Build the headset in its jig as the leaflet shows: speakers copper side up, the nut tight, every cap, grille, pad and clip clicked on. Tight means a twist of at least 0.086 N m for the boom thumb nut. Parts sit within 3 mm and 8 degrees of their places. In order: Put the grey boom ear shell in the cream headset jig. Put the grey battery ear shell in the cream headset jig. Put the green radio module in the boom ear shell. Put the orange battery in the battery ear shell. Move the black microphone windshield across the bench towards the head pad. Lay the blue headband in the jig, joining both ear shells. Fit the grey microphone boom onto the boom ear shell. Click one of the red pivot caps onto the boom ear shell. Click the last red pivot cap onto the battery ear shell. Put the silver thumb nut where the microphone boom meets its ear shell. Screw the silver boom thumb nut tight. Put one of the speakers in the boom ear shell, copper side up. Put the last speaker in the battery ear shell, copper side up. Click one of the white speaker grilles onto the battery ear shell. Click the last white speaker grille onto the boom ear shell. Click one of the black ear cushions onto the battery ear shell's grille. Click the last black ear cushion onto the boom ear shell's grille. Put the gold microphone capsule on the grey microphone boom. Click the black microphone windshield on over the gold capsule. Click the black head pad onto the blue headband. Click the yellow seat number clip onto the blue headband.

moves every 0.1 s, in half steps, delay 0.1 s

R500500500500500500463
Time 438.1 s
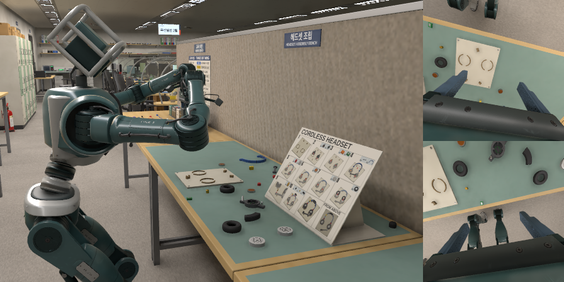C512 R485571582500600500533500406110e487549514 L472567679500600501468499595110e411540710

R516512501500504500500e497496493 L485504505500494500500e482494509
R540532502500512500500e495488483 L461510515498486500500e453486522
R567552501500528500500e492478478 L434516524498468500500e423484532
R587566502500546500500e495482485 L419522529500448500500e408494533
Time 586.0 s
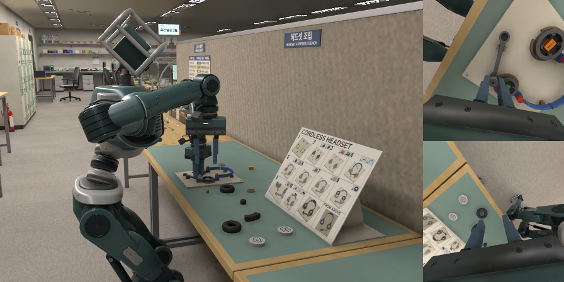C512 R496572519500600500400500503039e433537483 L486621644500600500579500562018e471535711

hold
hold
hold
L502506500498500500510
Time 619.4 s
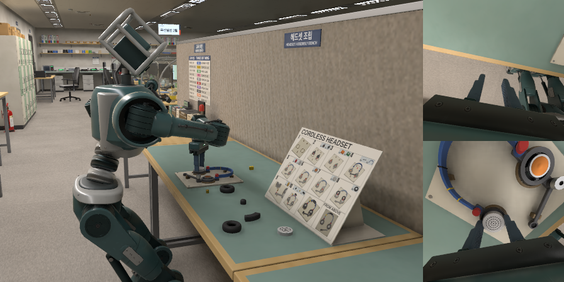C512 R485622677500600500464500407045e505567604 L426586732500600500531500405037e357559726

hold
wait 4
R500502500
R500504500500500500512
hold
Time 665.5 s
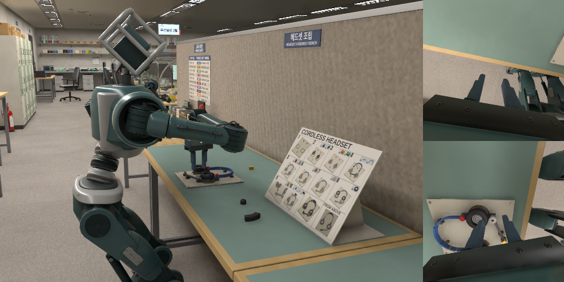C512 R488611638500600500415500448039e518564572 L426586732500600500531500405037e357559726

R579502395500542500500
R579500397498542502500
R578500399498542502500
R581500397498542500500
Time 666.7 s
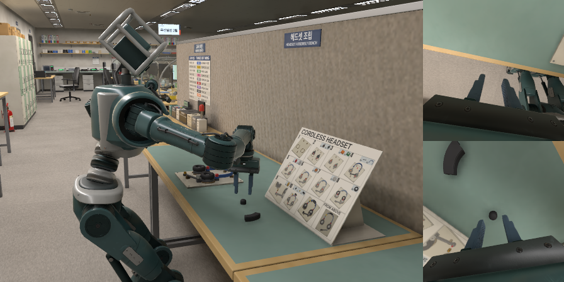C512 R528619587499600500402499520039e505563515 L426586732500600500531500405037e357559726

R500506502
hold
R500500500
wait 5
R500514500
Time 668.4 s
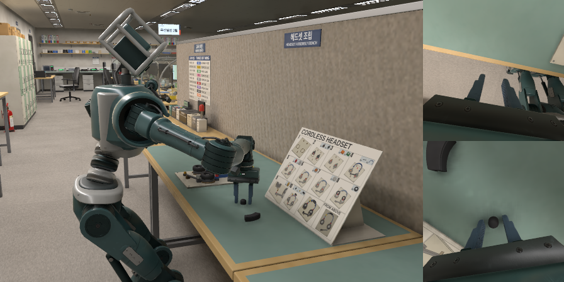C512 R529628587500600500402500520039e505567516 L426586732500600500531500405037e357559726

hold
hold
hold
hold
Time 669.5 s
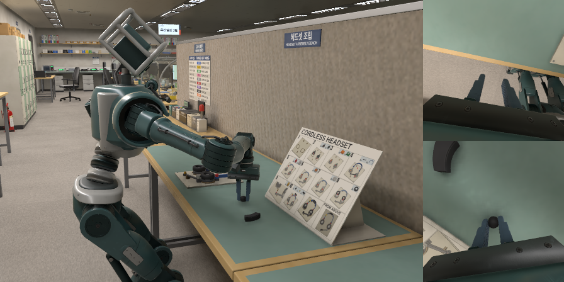C512 R529624587500600500402500520021e505565515 L426586732500600500531500405037e357559726

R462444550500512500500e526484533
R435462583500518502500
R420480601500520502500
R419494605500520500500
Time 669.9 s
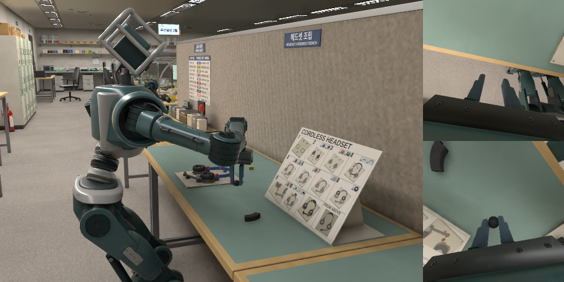C512 R520612598500600500404500529021e510562523 L426586732500600500531500405037e357558726

R417500606500522500500
R417502604500522500500
R417500606502522500500
R419500605502522500500e511494626
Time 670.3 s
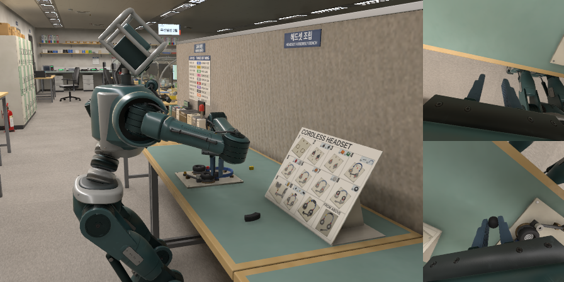C512 R502611620500600499410500544021e518567547 L426586732500600500531500405037e357558726

R417500604500520500500e502482631
R419500605500520500500e485492632
R417502604502522500500e469504629
R422504601502520500500
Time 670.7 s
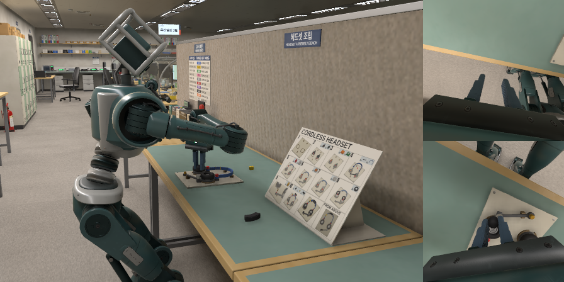C512 R484611643500600499418501557021e517566576 L426586732500600500531500405037e357559726

R438512578502514500500
R462520548502508500500
R483522523
R497520507
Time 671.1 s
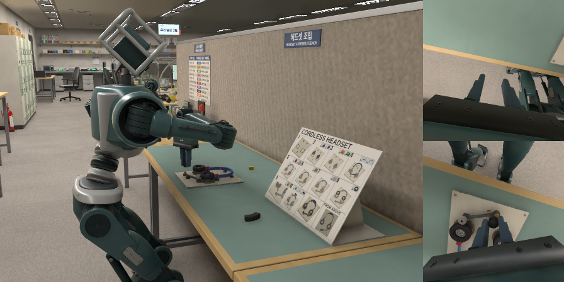C512 R471613659500600500425501566021e510567595 L426586732500600500531500405037e357559726

R500514500
R500508498
hold
hold
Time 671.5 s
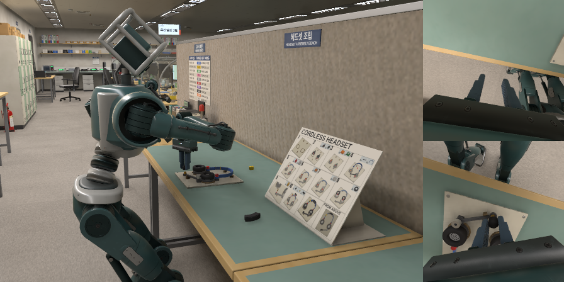C512 R470617660500600500425500566021e509569595 L426586732500600500531500405037e357559726

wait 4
R500500500500502500500
hold
hold
R500508500
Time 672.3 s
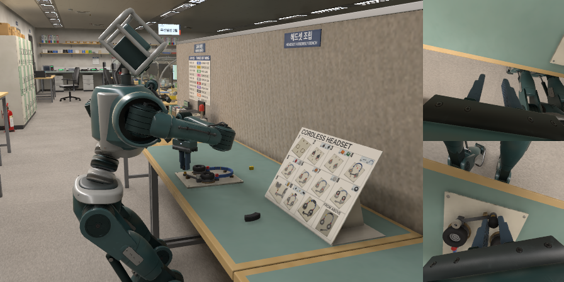C512 R470617660500600500425500567021e509569595 L426586732500600500531500405037e357559726

R500516500
R500516498
R500510500
R500510500
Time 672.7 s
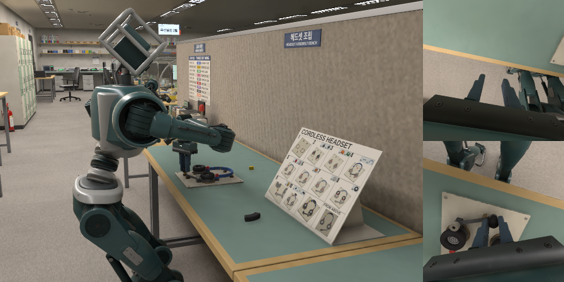C512 R470619660500600500425500567021e509570595 L426586732500600500531500405037e357559726

R500512500
R500514500
R500514500
hold
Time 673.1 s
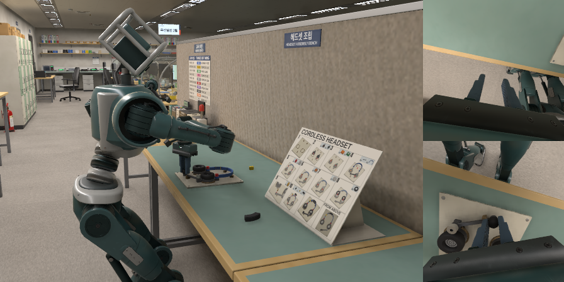C512 R470621660500600500425500567021e509571595 L426586732500600500531500405037e357559726

hold
hold
R502512498
R503514496
R505516495
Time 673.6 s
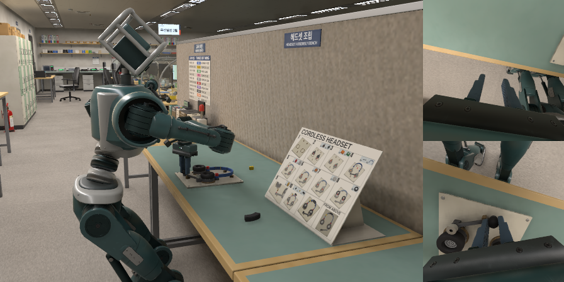C512 R470621660500600500425500567021e509571595 L426586732500600500531500405037e357559726

R505518493
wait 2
R505512495
R503508496
R502502498
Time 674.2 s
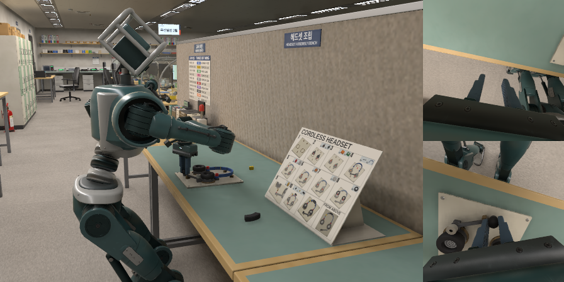C512 R470621660500600501425499566021e509571594 L426586732500600500531500405037e357559726

R500496500498500500500
hold
hold
hold
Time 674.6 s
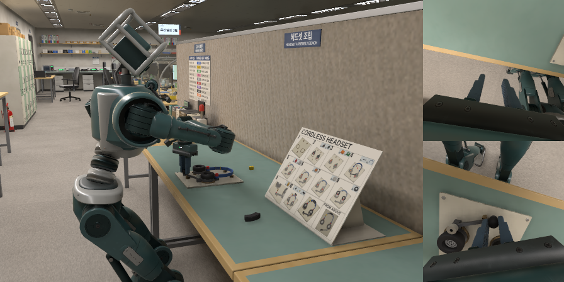C512 R470621660500600500425500566021e509571594 L426586732500600500531500405037e357559726

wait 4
R500502500
R500504500500500500511
R500504500
hold
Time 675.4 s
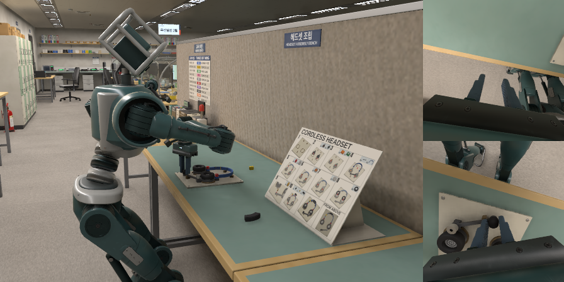C512 R470621660499600500425499567028e509571594 L426586732500600500531500405037e357559726

hold
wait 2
R500476500
R503454496500500500505
R510450480
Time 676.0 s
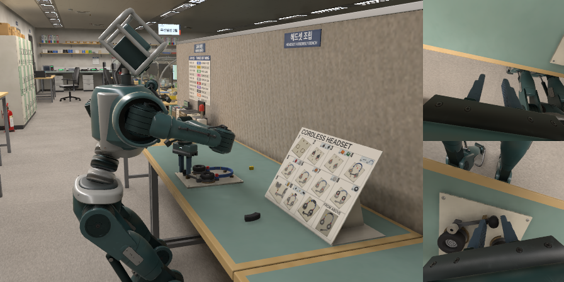C512 R470620660500600500425500567032e509570595 L426586732500600500531500405037e357559726

R524462460500502500500
R542478431500504500500
R554490407498506500500
R559496393498508500500
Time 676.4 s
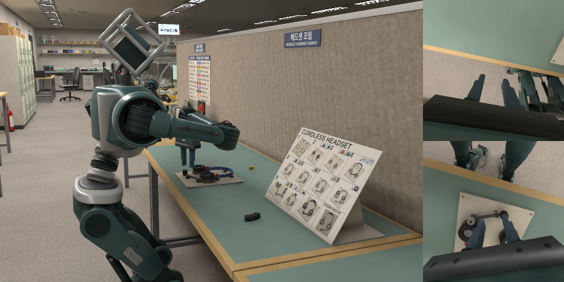C512 R475611651500600501426499568037e514567586 L426586732500600500531500405037e357559726

R559500395500508500500
R561502394500508500500
R561502394498508500500
R561500392498508500500
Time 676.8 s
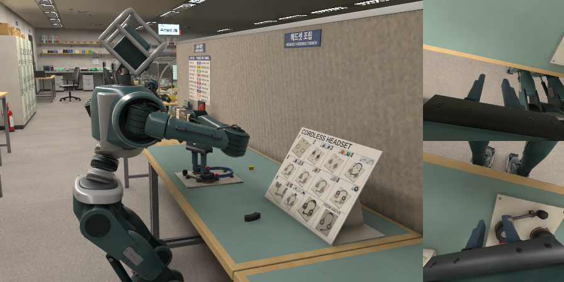C512 R488611629500600501430499572037e519566560 L426586732500600500531500405037e357559726

R561500396498506500500
R561500396498506500500
R561500394500508500500
R559500395500508500500
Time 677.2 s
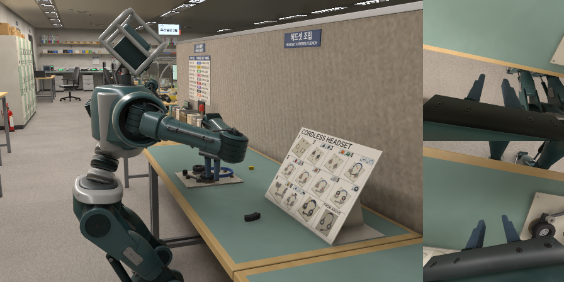C512 R502611606500600500434500575037e514563531 L426586732500600500531500405037e357559726

R561500394498508500500
R561500394498508500500
R561500394500508500500
R561500394500506500500
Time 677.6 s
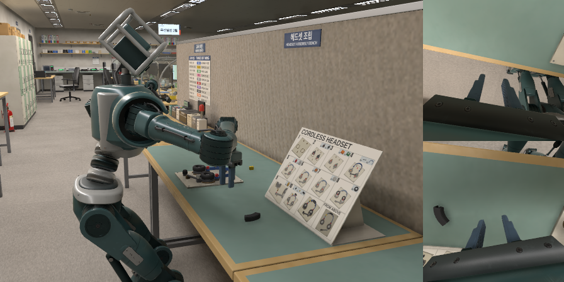C512 R515611583500600500439500579037e501559509 L426586732500600500531500405037e357559726

R561502396498506500500
R561510396498508500500
R555520403500508500500
R539532432500506500500
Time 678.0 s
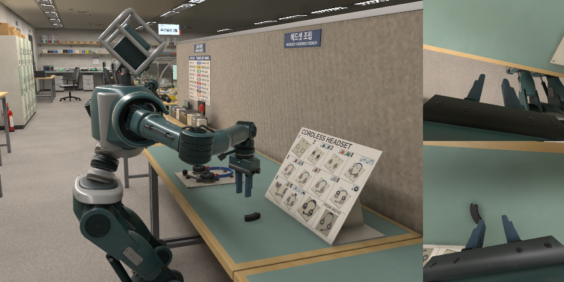C512 R529612561500600500443500582037e488555496 L426586732500600500531500405037e357559726

R518540469
R506536491
R500526498
R500516500
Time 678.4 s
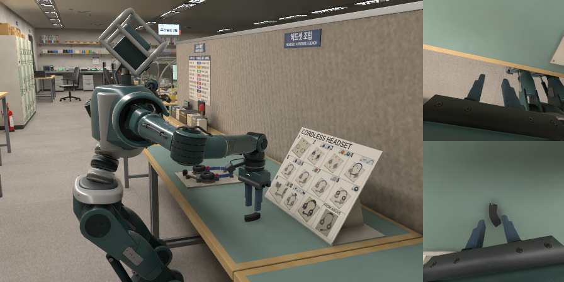C512 R534619551499600500445499584037e485555494 L426586732500600500531500405037e357559726

hold
hold
R500500502
hold
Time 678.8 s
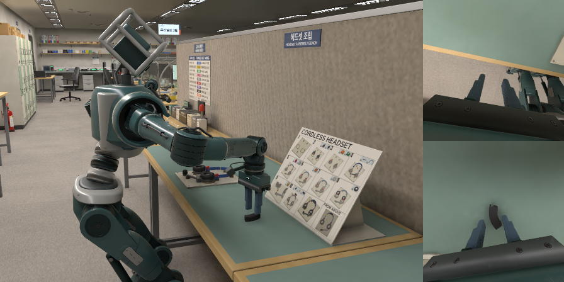C512 R534621551500600500445500584037e485555494 L426586732500600500531500405037e357559726

hold
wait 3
R500516500
R500530500500498500500
R500530500
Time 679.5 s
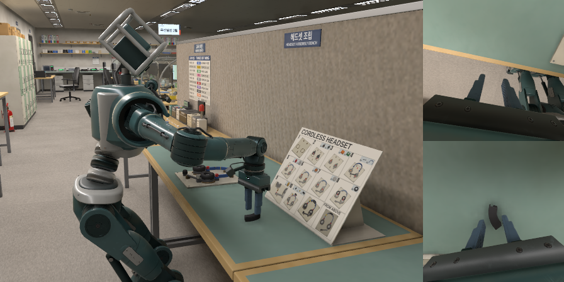C512 R534623552500600500445500584037e485555495 L426586732500600500531500405037e357559726

R500522500500498500500
hold
R500504500
hold
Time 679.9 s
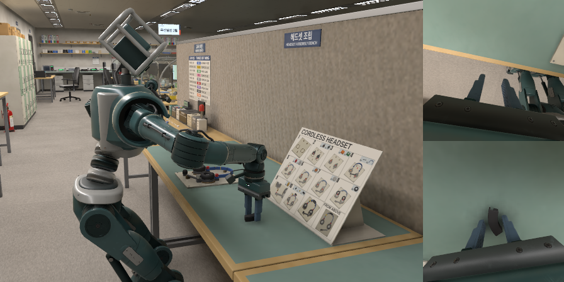C512 R534627552500600500444500583037e486557495 L426586732500600500531500405037e357559726

R500500500500500500472
hold
hold
hold
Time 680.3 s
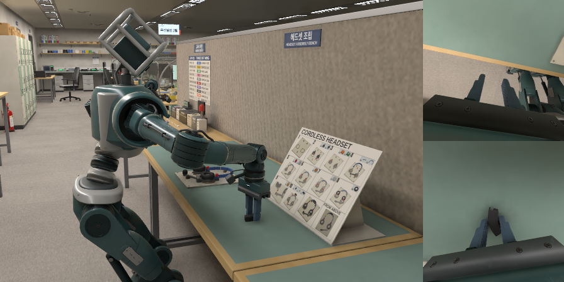C512 R534627552500600500444500583022e486557495 L426586732500600500531500405037e357559726

hold
hold
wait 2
R500480500
R500460500
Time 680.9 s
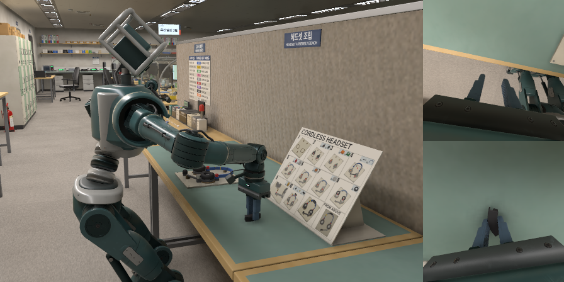C512 R534627552500600500444500583019e486557495 L426586732500600500531500405037e357559726

R499442508500494500500
R497434524500486500500
R494444564500476500500e538494526
R490464606500466500500
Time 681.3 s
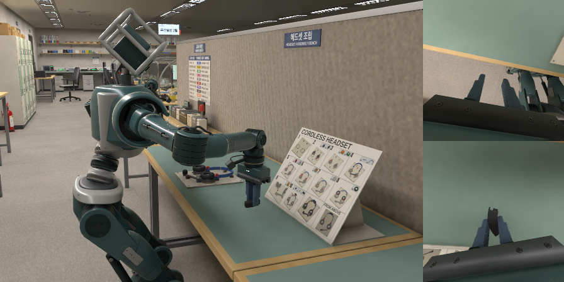C512 R534614555500600501439500579019e486555495 L426586732500600500531500405037e357559726

R490482628498460500500
R487494634500458500500
R487500632500460500500
R487500634502460500500
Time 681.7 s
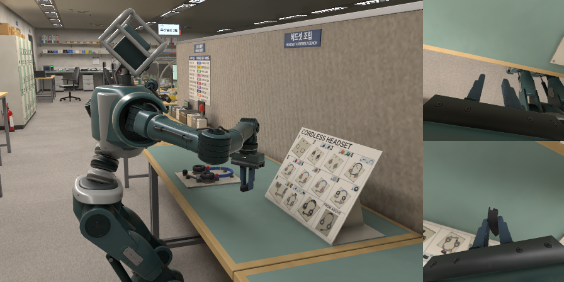C512 R531611582500600500418500558019e502558509 L426586732500600500531500405037e357559726

R489502634502460500500
R489500634500460500500
R487500634500460500500
R487500632502460500500e531498624
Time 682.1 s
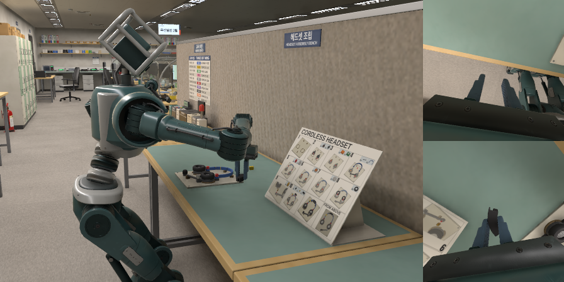C512 R528611611500600499405500530019e515562534 L426586732500600500531500405037e357559726

R487500632502460500500
R487500634502458498500
R487502630501460492500
R487500632501460486500
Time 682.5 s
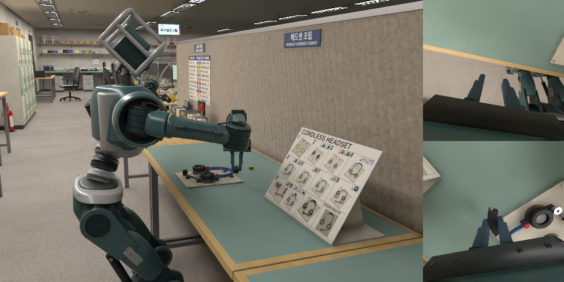C512 R524611640500600499400500500019e520561561 L426586732500600500531500405037e357558726

R487502632501460484500
R488504626501462484500
R492512596499472484500
R495520560501484484500
